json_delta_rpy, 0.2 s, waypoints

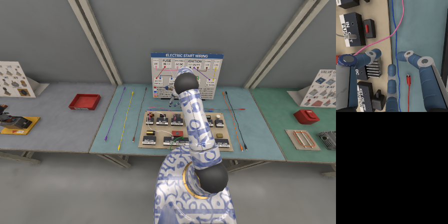R 572 114 79, -23 33 -91, 73 -56 -39, 31, tips 0 -32 146, 16 10 147, -17 9 147. Base. Head 0 55. Camera 12 151 770, 57 0 -82, 0 -100 0

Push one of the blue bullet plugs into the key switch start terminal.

{"arm": {"position": {"x": -1.0, "y": -39.5, "z": 0.4}, "rotation": {"roll": -2.3, "pitch": -4.9, "yaw": 18.6}, "grip": 0.21, "thumb": {"thumb_x": 0.0, "thumb_y": -0.1, "thumb_z": 0.0}, "index": {"index_x": 0.1, "index_y": 0.2, "index_z": 0.1}, "middle": {"middle_x": 0.0, "middle_y": 0.1, "middle_z": 0.0}}}
